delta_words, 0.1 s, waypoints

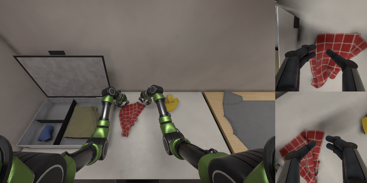R 66 799 500, 0 100 9, 96 3 -29, 26, tips 0 -22 146, 12 20 146, -12 21 146. L -131 796 470, 0 100 9, 99 -1 15, 26, tips 0 22 146, 12 -21 147, -12 -21 147. Base. Head 0 52. Camera 882, 0 79 61, 100 0 0

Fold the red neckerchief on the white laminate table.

R right 0 tipaway 0 open 1t500500500i500500500m500500500 L down 4 away 15 tipaway 0 open 1t500501500i500500500m500499500 B500499500
